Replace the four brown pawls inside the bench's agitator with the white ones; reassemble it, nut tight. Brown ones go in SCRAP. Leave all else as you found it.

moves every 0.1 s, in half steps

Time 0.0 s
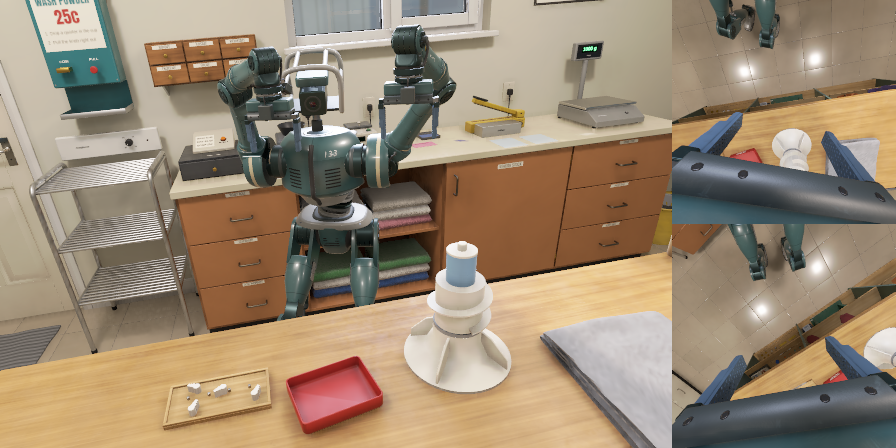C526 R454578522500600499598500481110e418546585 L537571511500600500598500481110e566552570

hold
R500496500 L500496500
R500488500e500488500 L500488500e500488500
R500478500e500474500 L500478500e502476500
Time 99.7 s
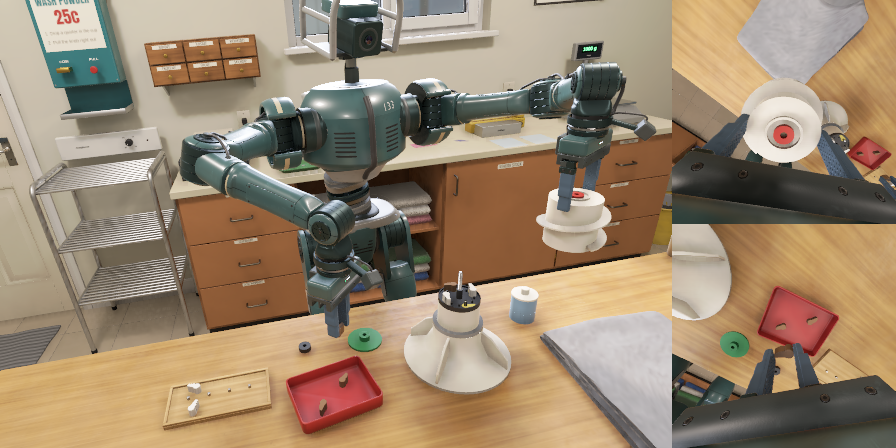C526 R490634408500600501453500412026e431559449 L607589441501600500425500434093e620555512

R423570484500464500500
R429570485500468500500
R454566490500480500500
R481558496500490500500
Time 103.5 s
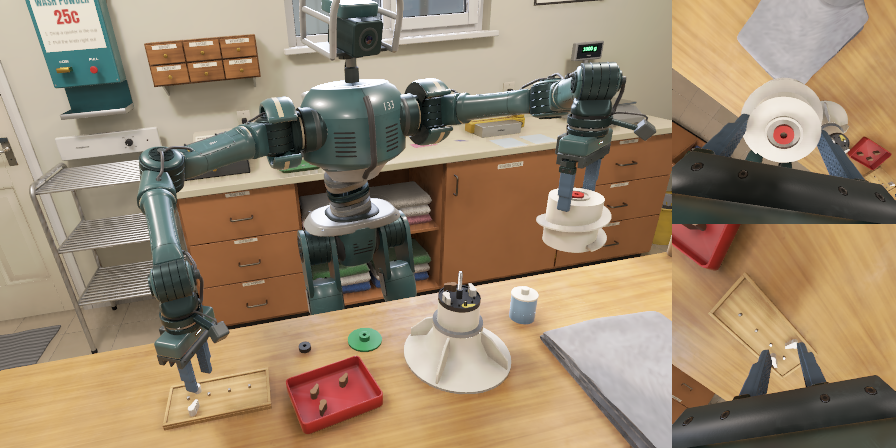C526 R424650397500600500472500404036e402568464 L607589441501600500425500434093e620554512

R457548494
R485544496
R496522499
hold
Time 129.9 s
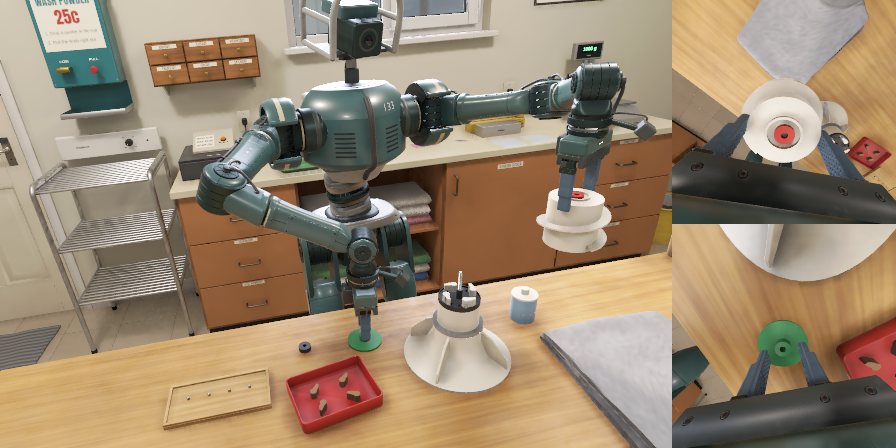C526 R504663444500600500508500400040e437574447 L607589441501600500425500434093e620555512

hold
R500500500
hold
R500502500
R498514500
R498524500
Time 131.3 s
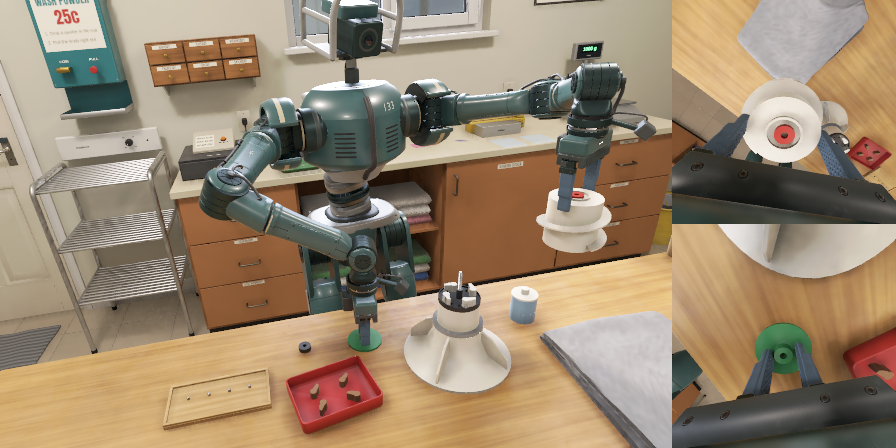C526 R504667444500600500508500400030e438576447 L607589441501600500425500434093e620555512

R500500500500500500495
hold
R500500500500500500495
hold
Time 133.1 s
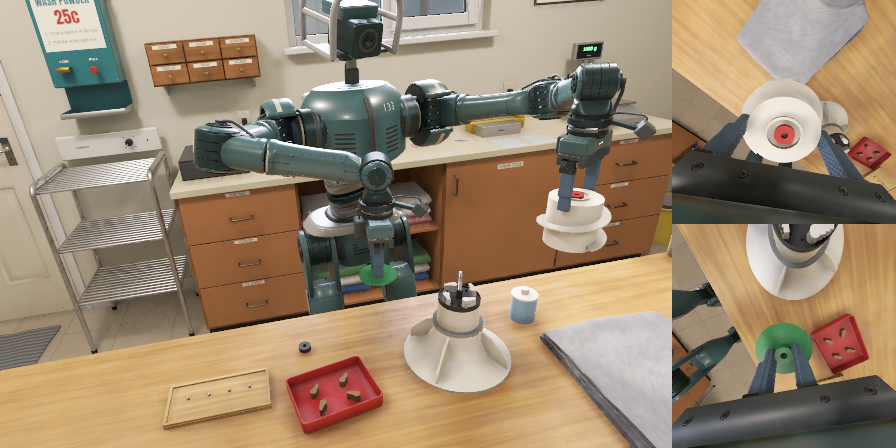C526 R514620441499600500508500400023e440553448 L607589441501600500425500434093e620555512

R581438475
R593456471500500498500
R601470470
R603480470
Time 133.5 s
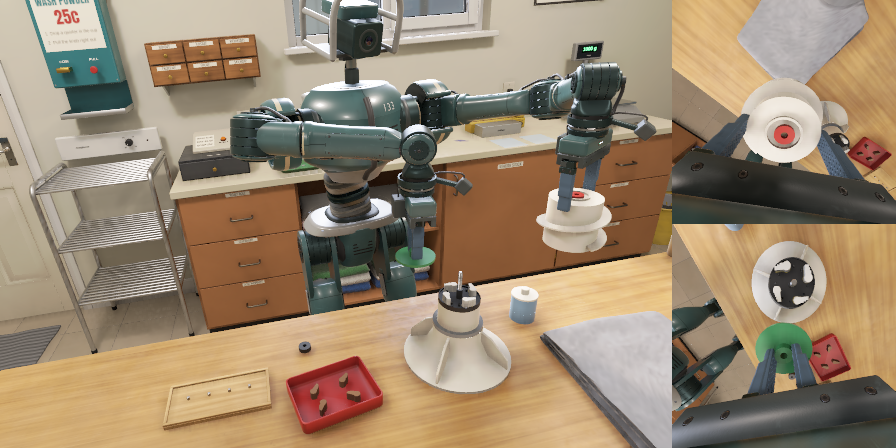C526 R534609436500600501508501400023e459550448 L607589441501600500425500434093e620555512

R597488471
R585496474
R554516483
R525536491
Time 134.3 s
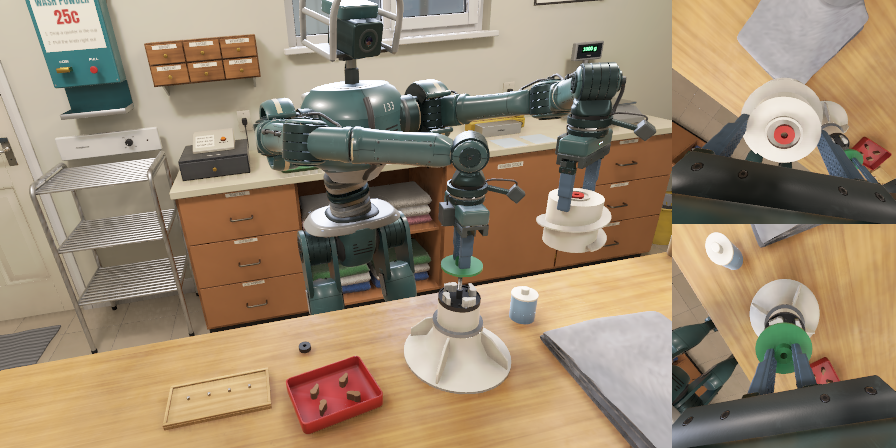C526 R552613430500600500508500400023e480554451 L607589441501600500425500434093e620555512

R500508498
R500516498
R500520498
R500516500
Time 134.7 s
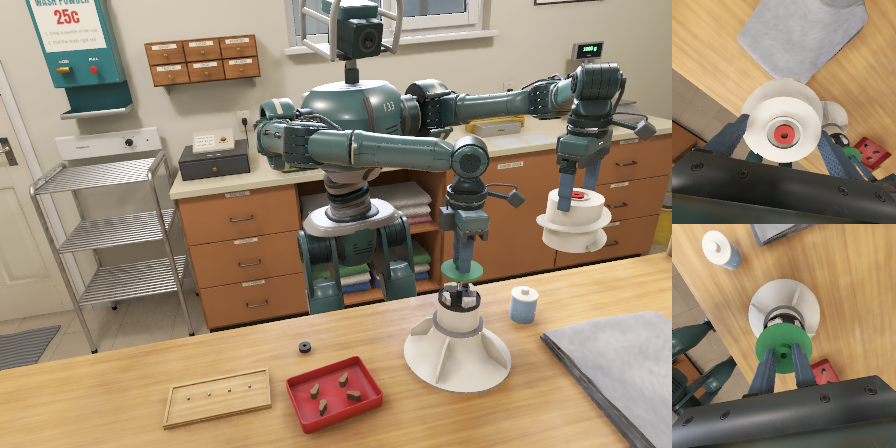C526 R552616430500600500508500400023e480556451 L607589441501600500425500434093e620555512

R500510500
hold
hold
hold
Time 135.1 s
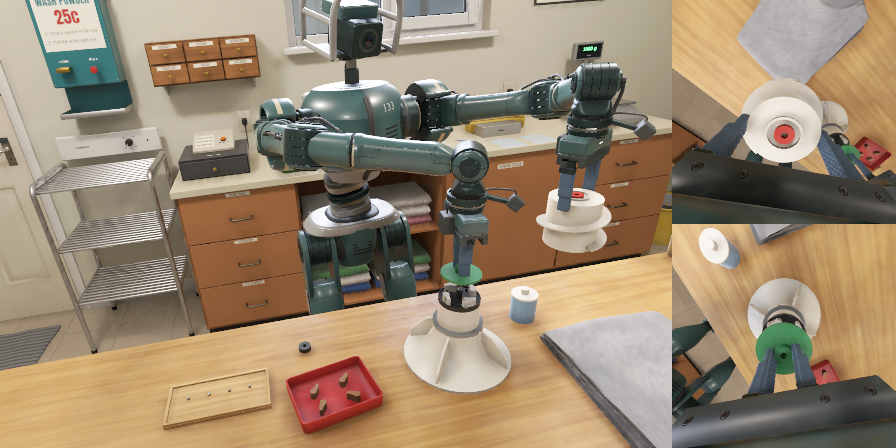C526 R552617430500600500508500400023e480556451 L607589441501600500425500434093e620555512

R500518500
R500534500
R500536500
R500528500
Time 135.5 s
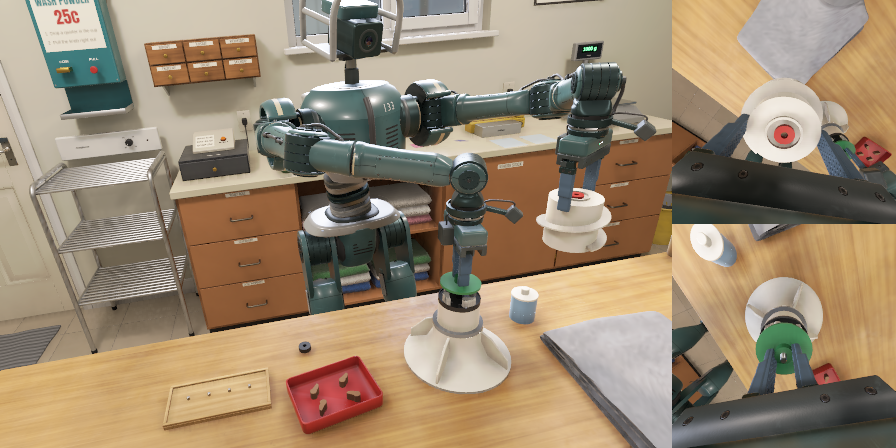C526 R552623430500600500508500400023e480559451 L607589441501600500425500434093e620555512

R500524500
R500518500
R500510500
hold
hold
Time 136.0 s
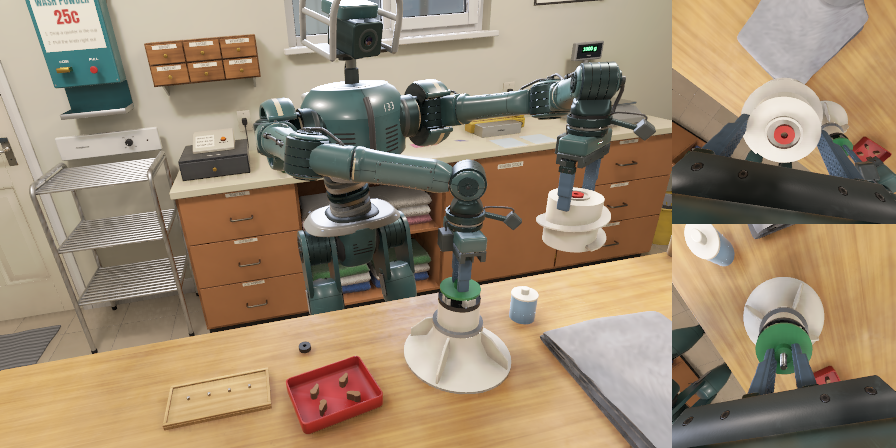C526 R552626430500600500508500400023e480561451 L606589441501600500425500434093e620555512

R500506500500500502518
hold
hold
hold
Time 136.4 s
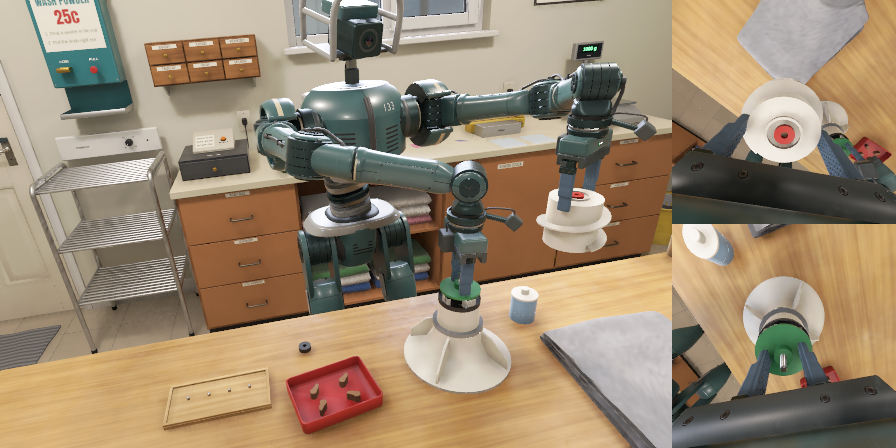C526 R552626430500600500508500400040e481561451 L607589441501600500425500434093e620555512

R500496500
R500468500
R496436503 L498498500
R479428509 L486498498
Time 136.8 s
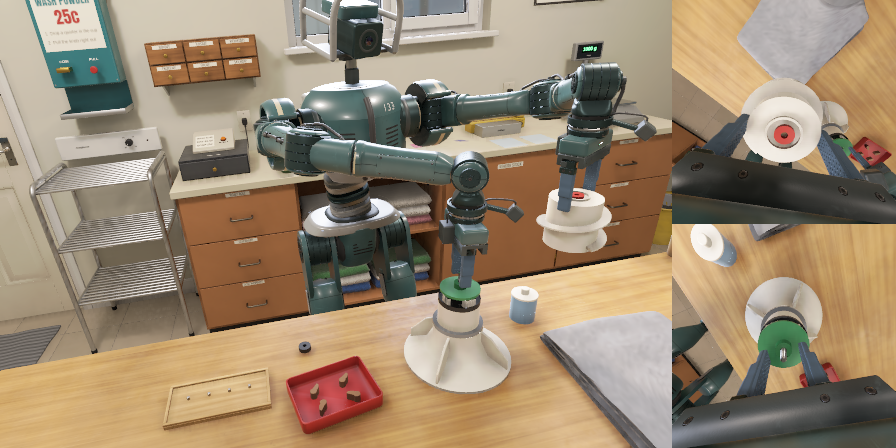C526 R552620430500600500508500400041e480558451 L607589441501600500425500434093e620555512

R456442516e446456489 L467498494
R424474522e415464483 L446500487
R401500530 L427500484
R394514535 L411502482
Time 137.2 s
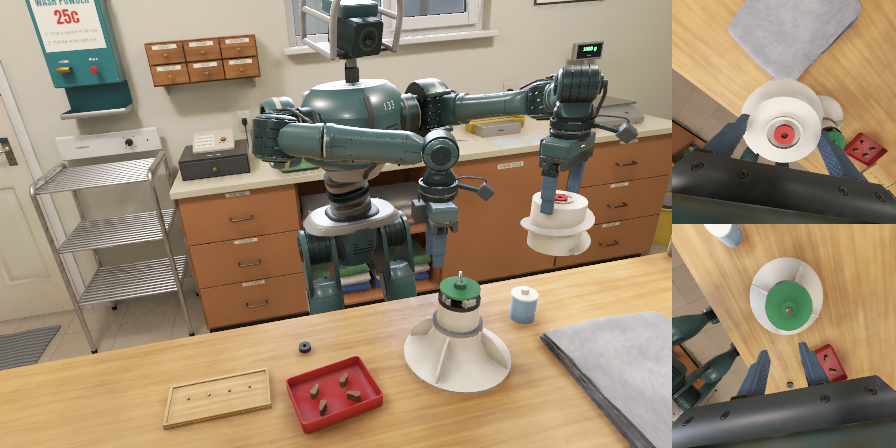C526 R537613435500600500508500400041e463551448 L596589439501600500425500434093e617554508

R392518535 L400500479
R394522535 L394500478
R396528534 L392502478
R398538534 L394502478e440490460
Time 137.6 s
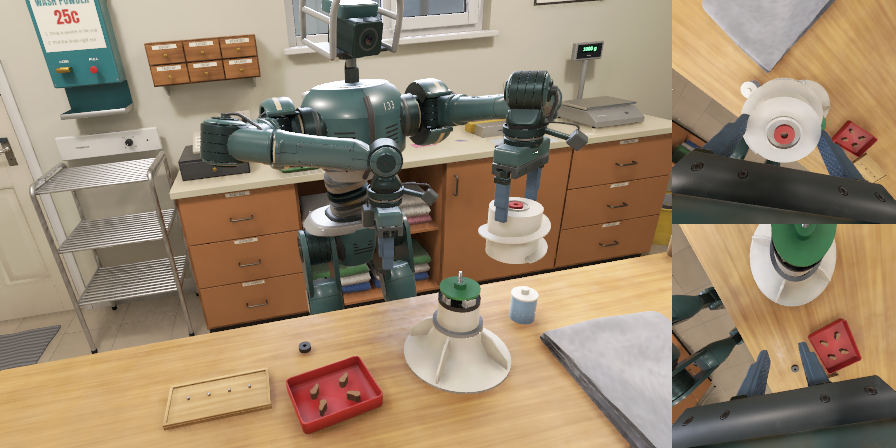C526 R514617442500600499508500400041e440551448 L573590434501600500425501434093e606554498

R402544534 L400502477
R419540529 L413504482
R438532522 L431510485
R467518513 L456526492
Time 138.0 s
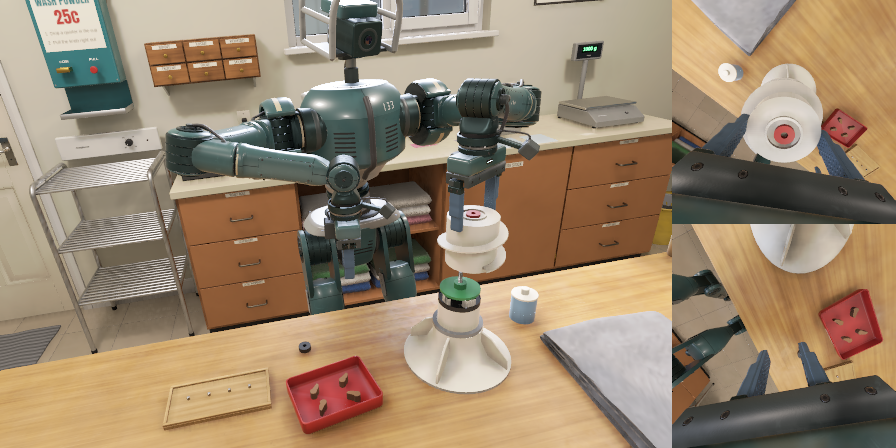C526 R496626448500600500508500400041e422556452 L554591430501600500425501434093e593554491

R490506503 L475540495
L490542497500500502500
R500500500 L498532500
L500516502
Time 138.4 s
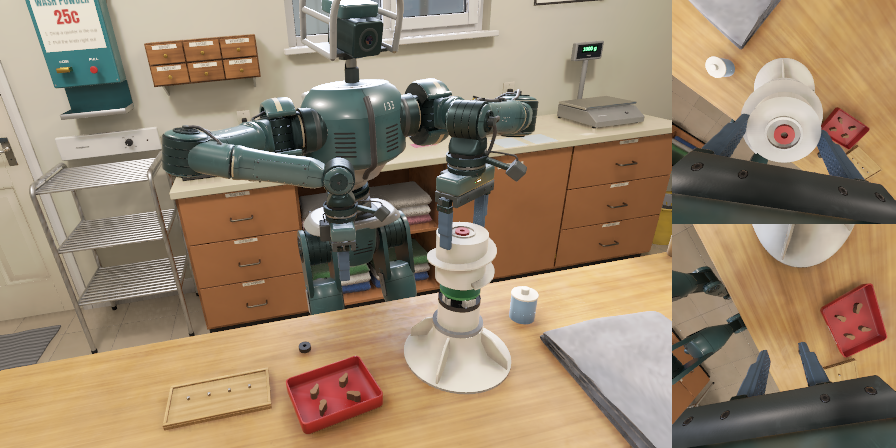C526 R495627449500600500508500400041e421556453 L551599429500600500425500434093e592558490

hold
hold
hold
L502512498
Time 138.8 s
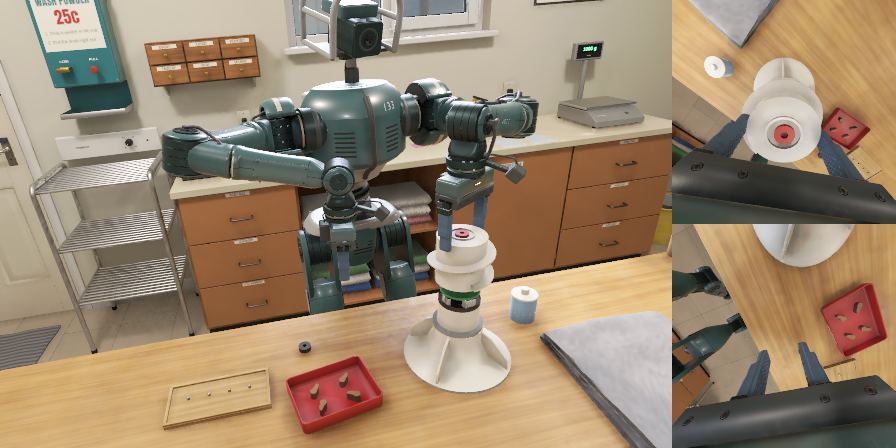C526 R495626449500600500508500400041e421556453 L551600429500600500425500434093e593558490

L502526498
L502544498
L500554500e506522501
L500556500e504522499
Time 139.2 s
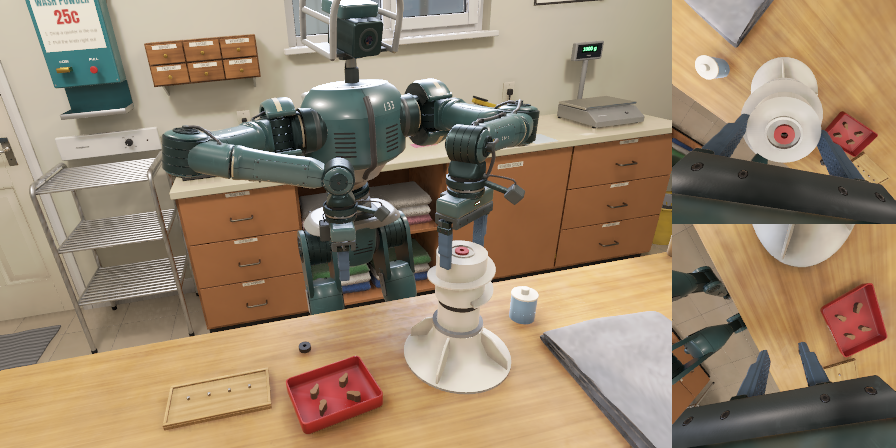C526 R495626449500600500508500400041e421556453 L551610429500600500425500434093e593563490

L500548500e504522501
L500538500
L500528500
L500522500
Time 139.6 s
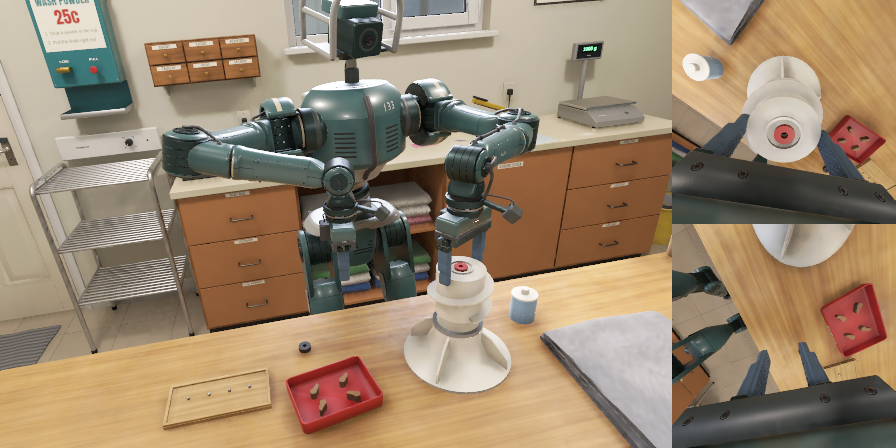C526 R495626449500600500508500400041e421556453 L551618429500600500425500434093e594567490

L500520502
hold
L500502500
hold
hold
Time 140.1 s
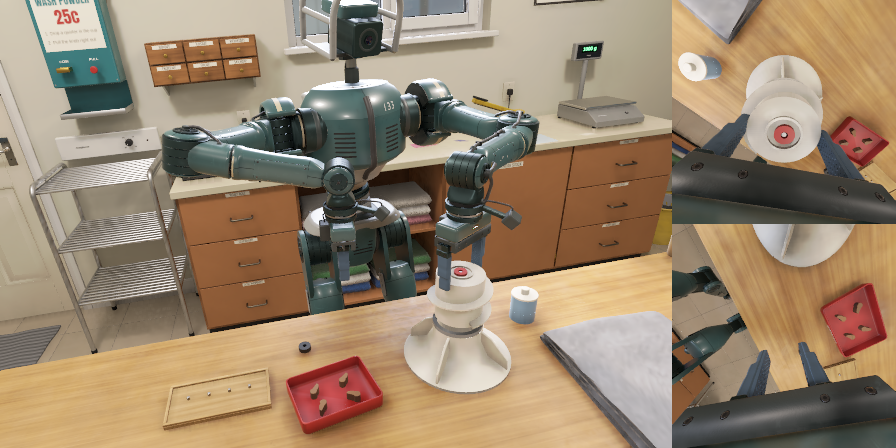C526 R495626449500600500508500400041e421556453 L551620429500600500425500434093e594569490

L500508500
L500518500
L500520500
L500514500
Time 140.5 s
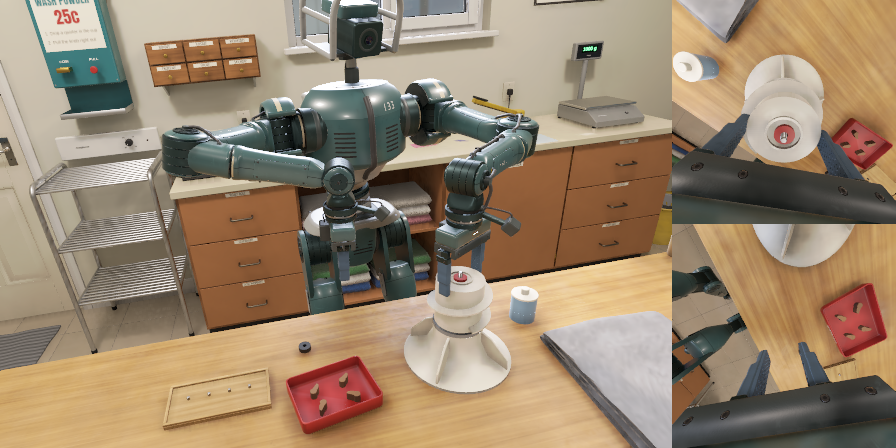C526 R495626449500600500508500400041e421556453 L551624429500600500425500434093e594570490

L500508500
hold
hold
L500504500500500500517
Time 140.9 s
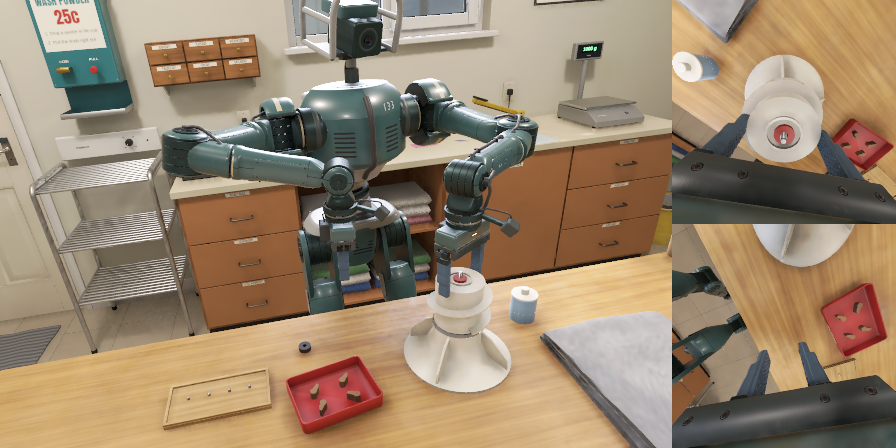C526 R495626449500600500508500400041e421556453 L551624429501600500425500434093e594570490

hold
hold
hold
R496502499500496500500 L500494502
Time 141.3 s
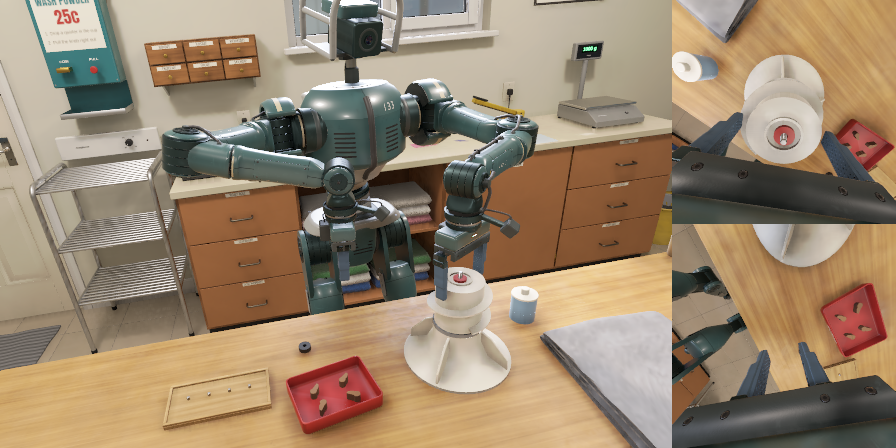C526 R495626449500600500508500400041e421556453 L551625429501600500425500434110e594571490

R481518491500474500500 L500470500
R461536483502452500500e469516512 L504442499
R446546477502436498500e458518520 L515432506
R442550474502426498500e457520522 L534444516
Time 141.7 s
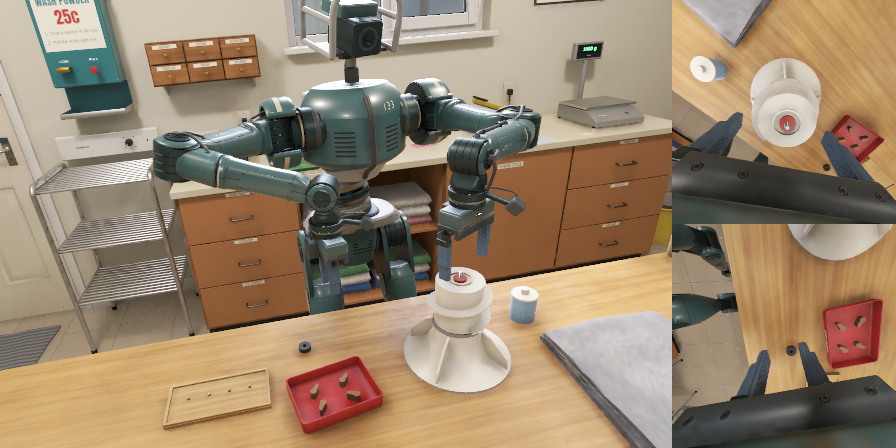C526 R486634445500600500545500411041e415559455 L553613430501600500425500434110e595566491

R442552472500424500500 L562472526
R442554472500424500500 L587498535
R444562477502430500500 L596512541
R453570480500440500500 L594514542e570502557
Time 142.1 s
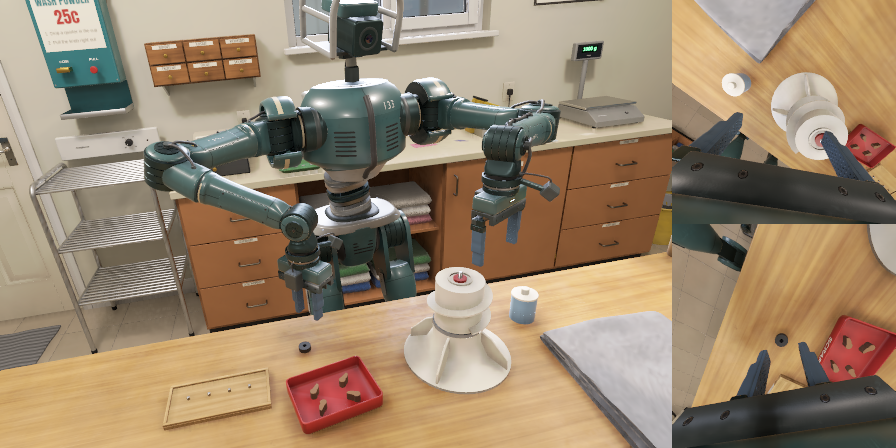C526 R474647439500600500584500446041e407564460 L572612438501600499425500434110e609565500

R470570486500462500500e498522500 L594520540
R487560494500484500500 L594526538
R498534498 L592536538
L584544537
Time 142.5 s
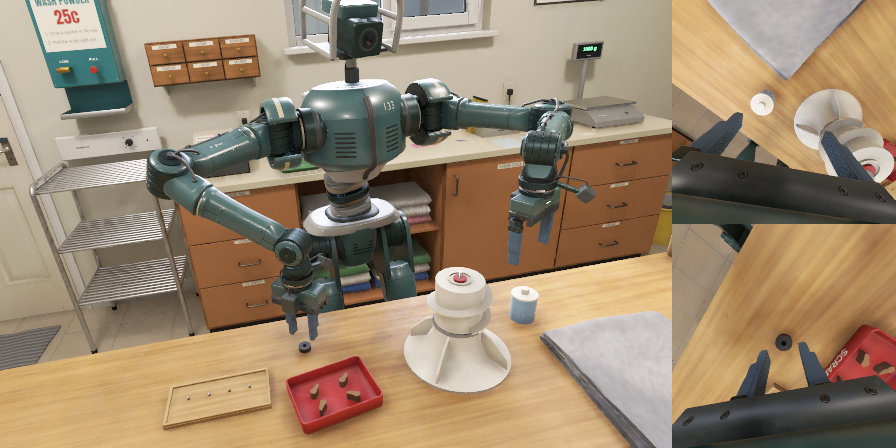C526 R471658438500600500590500457041e407568460 L592619446500600500425500434110e622567513

L569540529
L551534521
L528520510
hold
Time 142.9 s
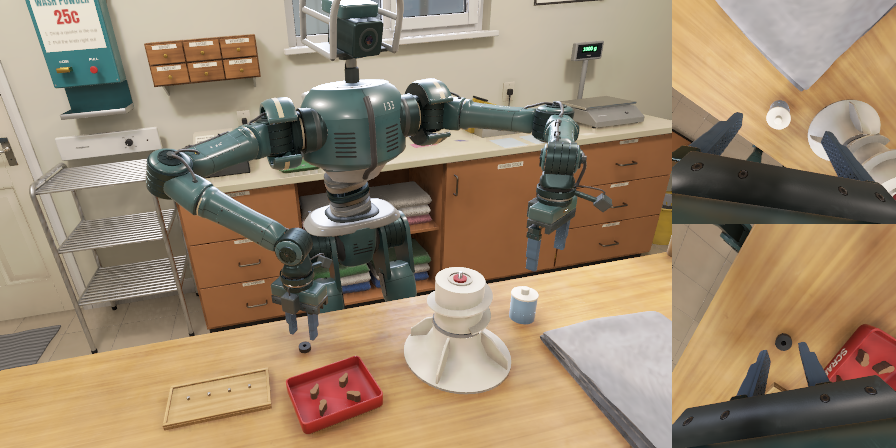C526 R471658438500600500590500457041e407568460 L601625450501600500425500434110e627571520

hold
L498498500
R500504500
R500516500
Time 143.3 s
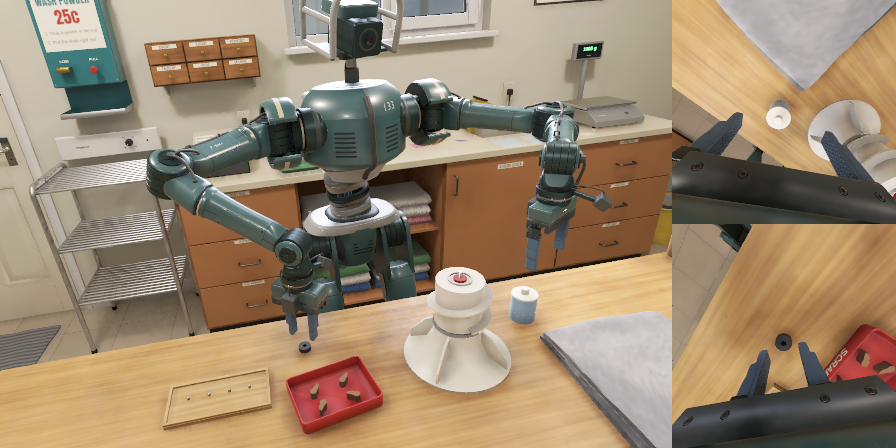C526 R471658437500600500590500457041e407569460 L601625450501600500425500434110e627571520

R498528500
R498532500
R498528500500498500500
R500516498
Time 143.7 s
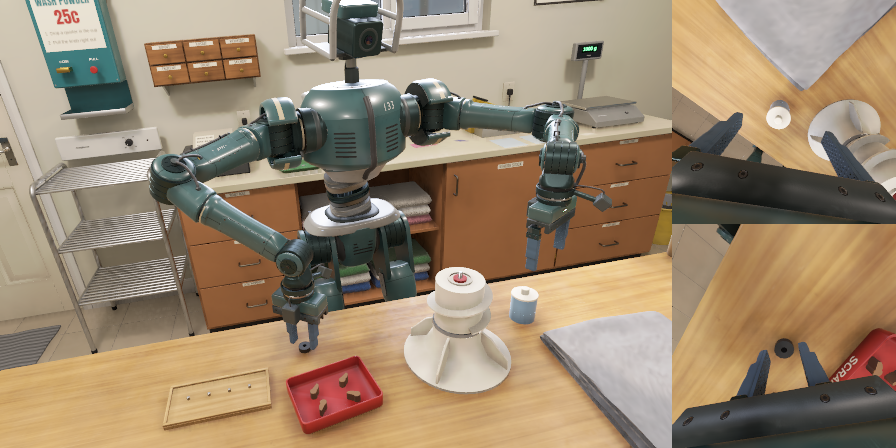C526 R471664437500600500590500457041e409571459 L601625450501600500425500434110e627571520

R500506500
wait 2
R500500500
R500502500
R500514500
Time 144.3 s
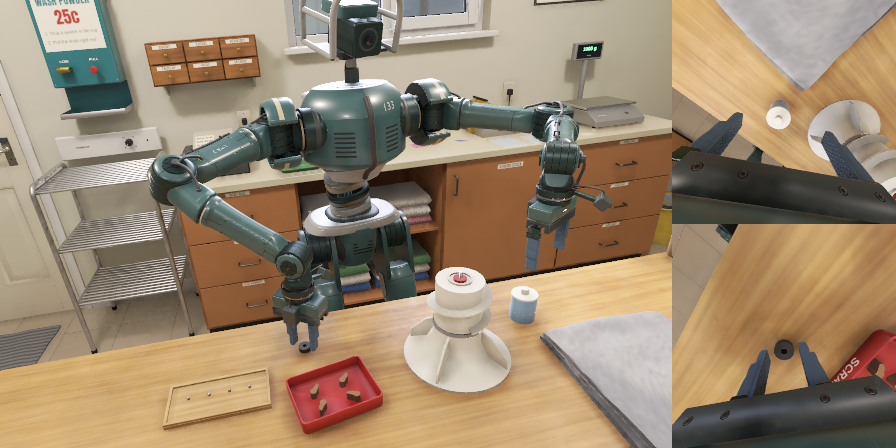C526 R471665437500600500590500457041e409572459 L601625450501600500425500434110e627571520

R500524500500500500460
R500520500
hold
hold
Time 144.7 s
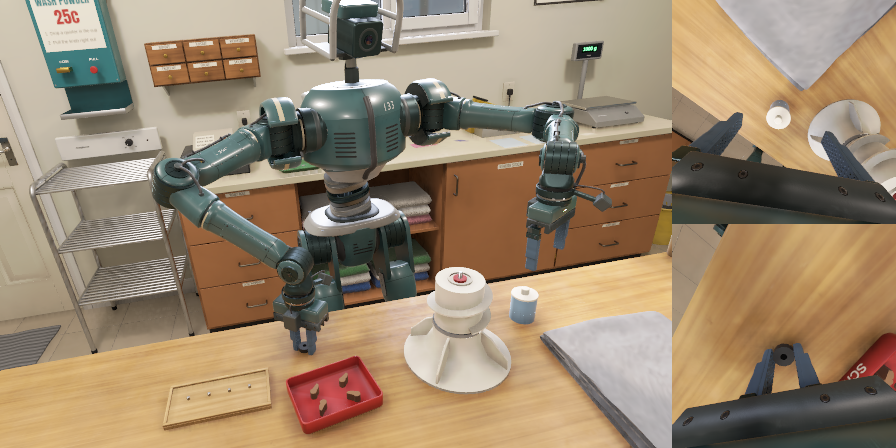C526 R471668437500600500590500457027e410573458 L601625450501600500425500434110e627571520

hold
hold
R500494500
R500466500
R502434500
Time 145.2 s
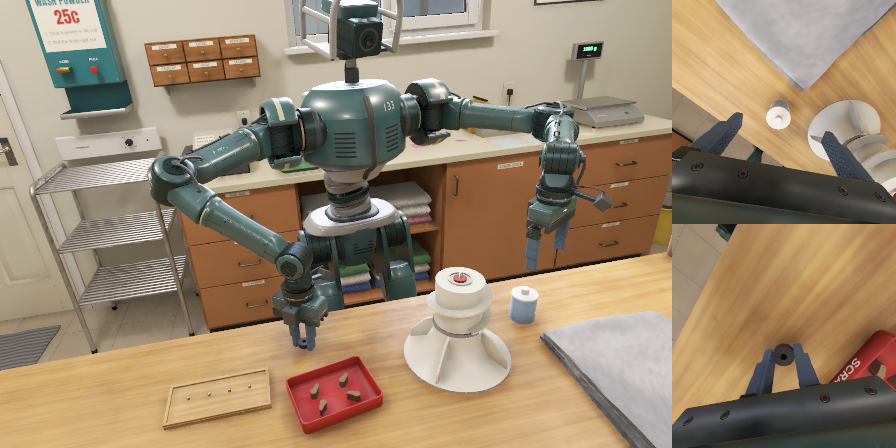C526 R471663437500600500590500457027e409572459 L601625450501600500425500434110e627571520

R504408499e479460511
R508396499500496500500e484454512
R534402497502484500500
R560414494502472500500
